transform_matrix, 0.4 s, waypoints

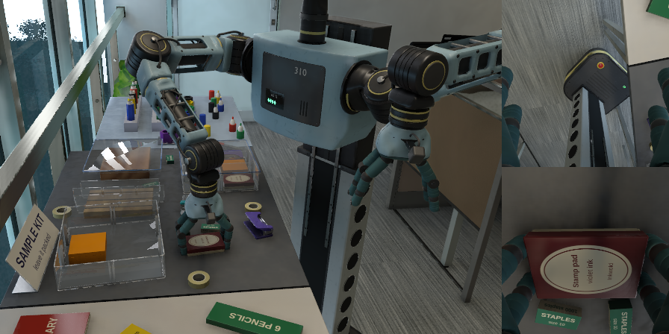R 380 2 814, 0 0 -100, 89 -46 0, 83, tips 19 -49 131, 19 50 131, -19 50 131, -19 -49 131. L 273 391 1063, 0 0 -100, 67 -74 0, 112, tips 19 66 131, 19 -66 131, -19 -66 131, -19 66 131. Base. Camera 964 740 1451, -64 -65 -42, -73 69 4
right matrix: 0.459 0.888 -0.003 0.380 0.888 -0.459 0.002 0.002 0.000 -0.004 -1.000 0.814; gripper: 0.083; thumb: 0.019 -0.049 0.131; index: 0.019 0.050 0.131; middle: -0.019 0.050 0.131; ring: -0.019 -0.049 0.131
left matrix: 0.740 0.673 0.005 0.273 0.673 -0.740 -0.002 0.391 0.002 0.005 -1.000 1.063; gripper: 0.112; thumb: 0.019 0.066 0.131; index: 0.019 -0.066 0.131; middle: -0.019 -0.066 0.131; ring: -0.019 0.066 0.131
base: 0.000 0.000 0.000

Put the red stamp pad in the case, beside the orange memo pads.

right matrix: 0.459 0.888 -0.003 0.380 0.888 -0.459 0.002 0.002 0.000 -0.003 -1.000 0.833; gripper: 0.068; thumb: 0.019 -0.036 0.132; index: 0.019 0.031 0.132; middle: -0.019 0.032 0.132; ring: -0.019 -0.031 0.132
left matrix: 0.740 0.673 0.005 0.272 0.673 -0.740 -0.002 0.391 0.002 0.005 -1.000 1.063
